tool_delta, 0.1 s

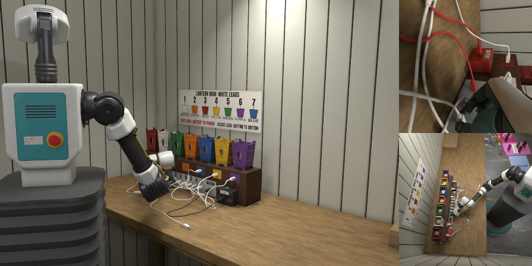R -137 486 1720, 49 68 55, -75 0 66, 0, tips 15 37 124, 16 57 126, 7 45 63, -10 43 56, -22 42 51. Base. Camera 530, 0 14 99, 100 0 0

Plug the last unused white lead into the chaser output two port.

R495498505500500500500t502525489i505474488r500500500l500500500 B500500500
